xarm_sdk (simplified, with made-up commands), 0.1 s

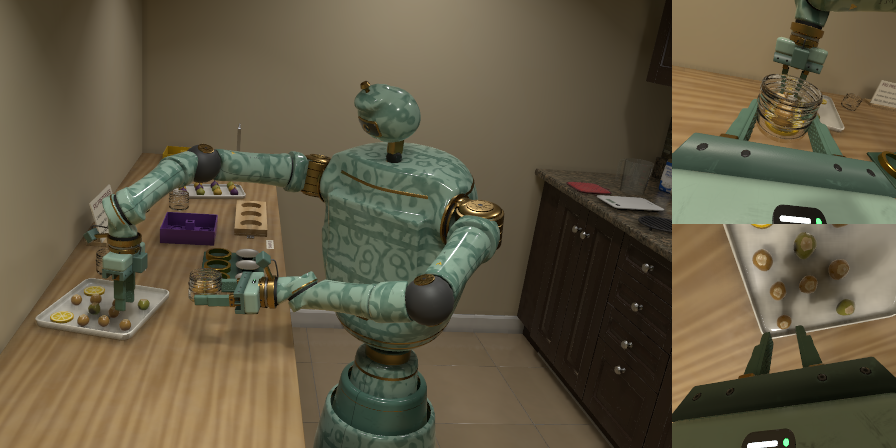R 637 -278 945, 0 -1 -100, -84 -55 0, 33. L 544 -126 995, 62 -78 -12, -78 -62 1, 63. Base. Camera 1347 852 1596, -74 -59 -32, -65 76 10
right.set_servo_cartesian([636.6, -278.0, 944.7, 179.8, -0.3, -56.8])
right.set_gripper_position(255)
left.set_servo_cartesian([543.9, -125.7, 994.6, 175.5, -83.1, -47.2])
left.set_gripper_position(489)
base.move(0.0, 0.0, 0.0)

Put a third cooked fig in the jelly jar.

right.set_servo_cartesian([636.9, -279.0, 934.0, 179.8, -0.4, -56.9])
left.set_servo_cartesian([544.0, -125.7, 994.7, 175.7, -83.2, -47.3])
left.set_gripper_position(412)
base.move(-0.2, 0.1, 0.0)
